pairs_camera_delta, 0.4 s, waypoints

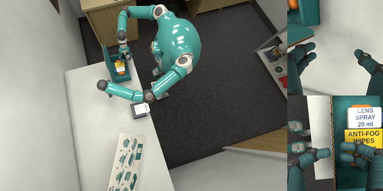R -157 -314 1229, 5 62 78, -96 23 -12, 17, tips 0 -17 129, 12 17 130, -12 17 130. L -270 -51 1089, -5 6 100, 24 97 -5, 79, tips 0 49 146, 12 -47 147, -12 -47 147. Base. Camera 1145, -1 -29 -96

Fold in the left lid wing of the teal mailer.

R: position x=+0 y=+0 z=+1 rotation rx=+0.0 ry=-0.1 rz=+0.1 grip=-12 thumb thumb_x=+0 thumb_y=+4 thumb_z=+0 index index_x=+0 index_y=-7 index_z=+0 middle middle_x=+0 middle_y=-8 middle_z=+0 | L: position x=+1 y=+1 z=-1 grip=-1 thumb thumb_x=+0 thumb_y=+0 thumb_z=+0 index index_x=+0 index_y=+0 index_z=+0 middle middle_x=+0 middle_y=+0 middle_z=+0 | base forward=+0 left=+0 turn_left=+0.0
